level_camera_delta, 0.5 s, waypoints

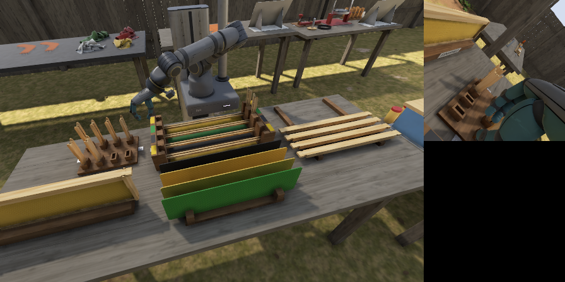R -267 422 583, -13 99 -3, -95 -13 -27, 20, tips 13 23 104, 18 55 106, 4 55 105. Base. Camera 613, -2 69 72, 100 3 0

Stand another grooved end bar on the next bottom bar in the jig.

R291521432499503500501t499500501i500500500m500500500 B500500500
